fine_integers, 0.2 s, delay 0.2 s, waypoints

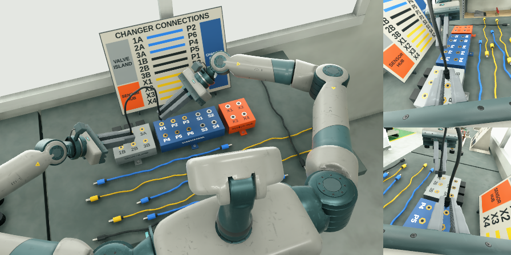R 604 14 97, -14 86 -49, 99 16 -1, 13. L 549 144 99, 28 -83 -48, -95 -32 0, 13. Base. Camera -184 139 1053, 58 -16 -80, -32 -95 -4
60386,1431,9707,-14261,-16667,-8321,1334,54893,14433,9874,18653,-13289,10978,1322,0,0,0

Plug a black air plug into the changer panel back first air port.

60633,1460,9054,-14295,-16750,-8229,0,55163,14638,9162,18685,-13301,10950,0,3,0,0
